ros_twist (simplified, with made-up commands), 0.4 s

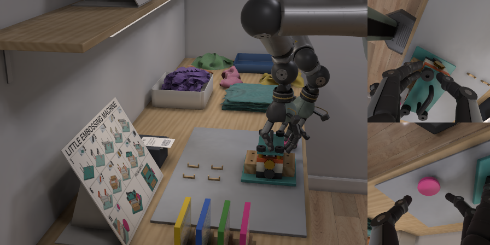R 323 -210 68, 32 -10 -94, 28 96 -1, 70, tips 0 -45 145, 23 103 129, 0 43 147, -23 101 131. L 357 72 134, 1 0 -100, 91 42 1, 31, tips 0 25 144, 23 -21 146, 0 -24 146, -23 -102 130. Base. Camera 337 1568 765, 19 -92 -35, -98 -21 -1

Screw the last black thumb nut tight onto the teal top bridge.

right_twist: {linear: {x: -0.001, y: 0.000, z: 0.000}, angular: {x: 0.00, y: 0.00, z: 0.00}}
right_gripper: {position: 0.070}
right_thumb: {thumb_x: 0.000, thumb_y: 0.000, thumb_z: 0.000}
right_index: {index_x: 0.000, index_y: 0.000, index_z: 0.000}
right_middle: {middle_x: 0.000, middle_y: 0.000, middle_z: 0.000}
right_ring: {ring_x: 0.000, ring_y: 0.000, ring_z: 0.000}
left_twist: {linear: {x: -0.002, y: -0.001, z: -0.002}, angular: {x: -0.01, y: 0.01, z: 0.61}}
left_gripper: {position: 0.024}
left_thumb: {thumb_x: 0.000, thumb_y: 0.000, thumb_z: 0.000}
left_index: {index_x: 0.000, index_y: 0.001, index_z: 0.000}
left_middle: {middle_x: 0.000, middle_y: 0.002, middle_z: 0.000}
left_ring: {ring_x: 0.000, ring_y: 0.000, ring_z: 0.000}
cmd_vel: {linear: {x: 0.000, y: 0.000}, angular: {z: 0.000}}
